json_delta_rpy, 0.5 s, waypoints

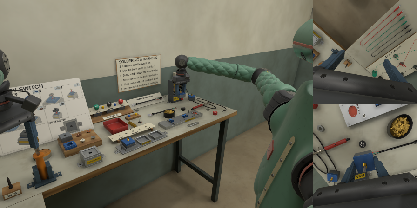R 574 -693 114, 0 0 -100, 64 77 0, 47. L 754 312 262, 0 0 -100, 0 100 0, 110. Base. Camera 324 563 535, 30 -88 -37, -95 -31 -1

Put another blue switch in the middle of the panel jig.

{"right": {"position": {"x": 35.3, "y": 194.1, "z": 0.0}, "rotation": {"roll": 0.3, "pitch": 0.3, "yaw": 1.8}, "grip": 0.34}, "left": {"position": {"x": -0.3, "y": -0.1, "z": 0.3}, "rotation": {"roll": -0.1, "pitch": 0.0, "yaw": 0.0}}, "base": {"forward": 0.0, "left": -0.1, "turn_left": 0.0}}
